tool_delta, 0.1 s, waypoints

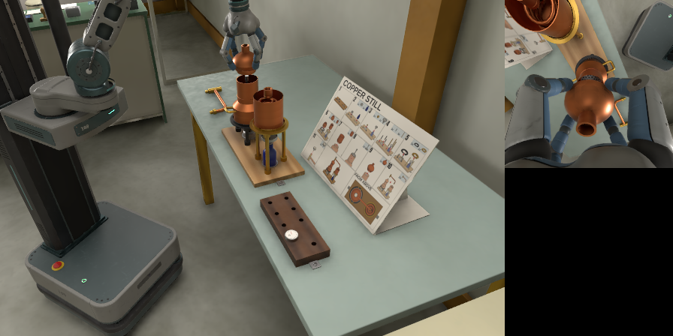R -43 513 1254, 6 100 3, -59 1 81, 81, tips 0 -50 157, 50 0 157, 0 51 157, -50 0 158. Base. Camera 1534, -3 60 80, 100 4 0

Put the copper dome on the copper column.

R501500502500500501485t500517496i474502492m500474493r526502492 B500500500
